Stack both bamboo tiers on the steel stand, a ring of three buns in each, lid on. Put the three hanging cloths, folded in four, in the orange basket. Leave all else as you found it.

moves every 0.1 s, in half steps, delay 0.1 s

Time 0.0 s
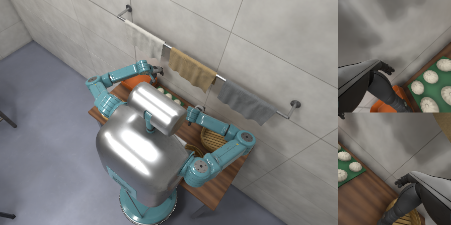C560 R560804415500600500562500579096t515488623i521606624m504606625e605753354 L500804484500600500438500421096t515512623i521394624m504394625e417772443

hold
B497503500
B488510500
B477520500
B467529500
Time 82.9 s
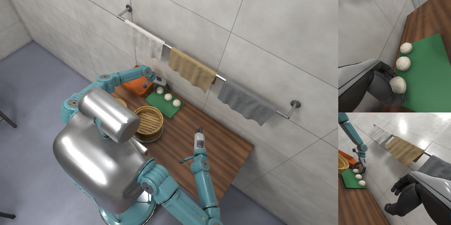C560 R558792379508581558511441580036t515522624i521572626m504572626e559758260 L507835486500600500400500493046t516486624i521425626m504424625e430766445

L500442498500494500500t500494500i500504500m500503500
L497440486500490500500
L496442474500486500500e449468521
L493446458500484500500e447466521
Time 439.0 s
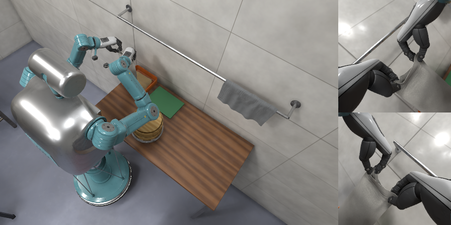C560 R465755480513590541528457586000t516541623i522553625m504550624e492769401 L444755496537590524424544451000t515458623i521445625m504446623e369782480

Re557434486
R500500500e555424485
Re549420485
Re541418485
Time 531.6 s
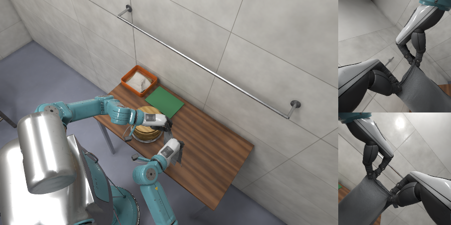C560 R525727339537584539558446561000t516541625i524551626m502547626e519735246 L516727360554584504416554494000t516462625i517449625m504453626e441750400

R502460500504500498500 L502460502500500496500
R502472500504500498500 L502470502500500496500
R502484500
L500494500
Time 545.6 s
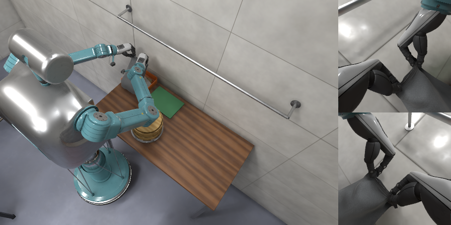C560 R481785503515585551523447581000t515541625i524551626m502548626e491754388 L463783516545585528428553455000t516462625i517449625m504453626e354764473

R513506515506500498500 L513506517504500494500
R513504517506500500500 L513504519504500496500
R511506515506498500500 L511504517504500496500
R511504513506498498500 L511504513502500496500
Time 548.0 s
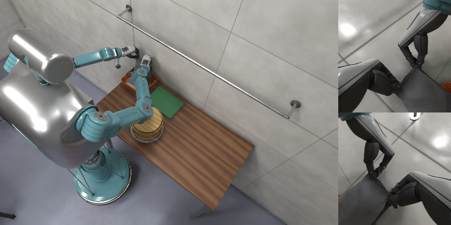C560 R486797509514584553521445581000t515541625i524551626m502548626e483756393 L468795522546584530430555454000t516462625i517449625m504453626e362766470

R498526496492496502500 L498528496494498506500
R498526492490494503500 L496528492494498508500e500496502
R495526490488494503500 L493528488494500508500
R493526490488494501500 L489526487495500510500
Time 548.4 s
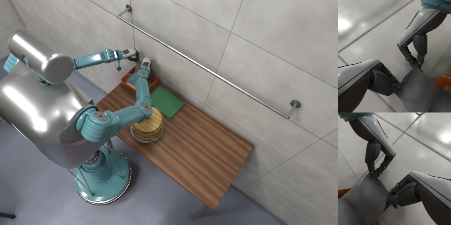C560 R485803508511587547519451585000t515541625i524551626m502548626e483754395 L467801521541587527427549452000t516462625i517449625m504453626e362765470

R491526489490494503500 L487528487495498510500
R491524489488492503500e512480507 L489526487493498510500
R493522488486492503500 L491524487493500510500
R491522491484492503500 L491524487493500512500
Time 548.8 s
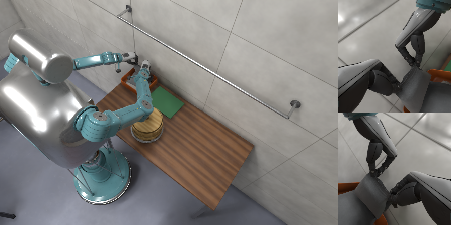C560 R483808506508591541516458589000t515541625i524551626m502548626e485751396 L465806518535591523425542449000t516462625i517449626m504453626e362766470

R491524489484492503500 L489524487491500513500
R491518489486492501500 L489520487491500513500
R491516489488494501500 L489518489493500512500
R496512492490496501500 L493516490494500508500
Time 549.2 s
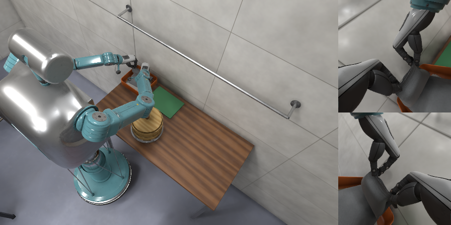C560 R481813503504595531511469594000t515542625i524551626m502548626e486747399 L462812514526595517421531447000t516462625i517449626m504453626e362765471

R498510494492496502500 L496512494496500506500
L496506496
R500500498498500500500
R502498498
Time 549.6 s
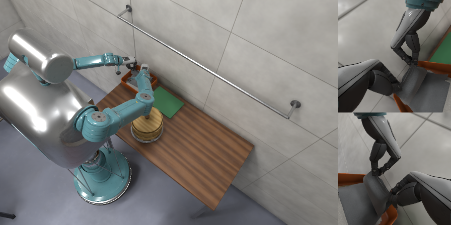C560 R480815502503596528510472596000t515542625i524551626m502548626e486746400 L461813513523596516420528446000t516462625i517449626m504453626e362765471

hold
R502500500
hold
R500502498 L498502500
R500504496498498500500 L498506498498500502500
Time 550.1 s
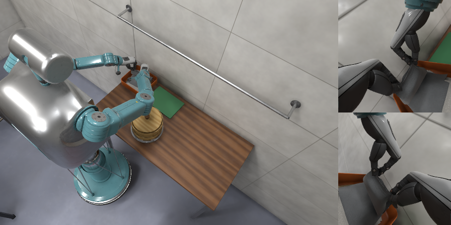C560 R480815502503596527510472596000t515542625i524551626m502548626e486746400 L461813513523596516420528446000t516462625i517449626m504453626e362765471

R500508496496498500500 L496510496
R498508496496498500500 L496510496498500504500
R498510496496498500500 L496512498498500504500
R498510496496498500500 L496512498498500504500
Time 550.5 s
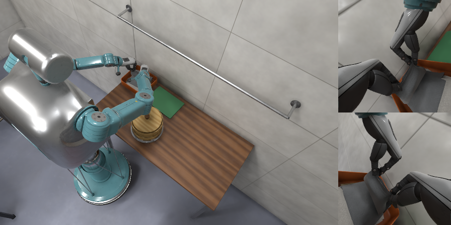C560 R479817501502597524509476597000t515542625i524551626m502548626e485745401 L461816512521597514420525446000t516462625i517449626m504453626e363765470

R498510496496498500500 L496512496
R498508496496498500500 L496510496498500504500
R498508496496498500500 L496510496
R498510494496498500500 L496510496498500504500
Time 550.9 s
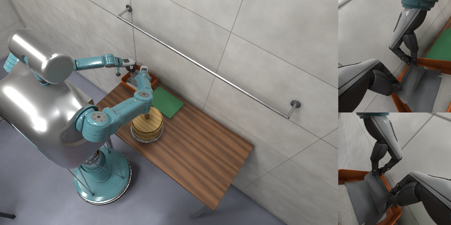C560 R479819500502598522507478597000t515542625i524551626m502548626e484745402 L460818511519597513419523445000t516462625i517449626m504453626e363765470

R498510494496498500500 L496512496
R500510496 L496512496498500502500
R500510496498498500500 L496512496498500504500
R498510496496498500500 L496512498498500504500
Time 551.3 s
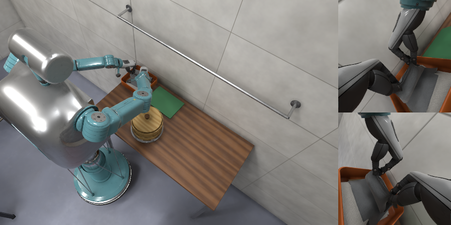C560 R478821499501598520506480598000t515542625i524551626m502548626e483745403 L459820510516598511419519445000t516462625i517449626m504453626e363765470

R498508496496498500500 L496510498498500504500
R500508496496498500500 L496510498
R500508496496498500500 L496512496498500502500
R500510496496498500500 L496512496498500504500
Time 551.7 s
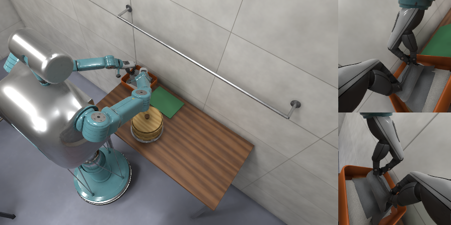C560 R477823498501599517505483598000t515542625i524551626m502548626e482744404 L459822509514599509418517445000t516462625i517449626m504453626e364766469

R498510496496498500500 L496512498498500504500
R500510496496496500500 L496512498498500504500
R500508496 L496512498
R500508496498498498500 L496512498498500502500
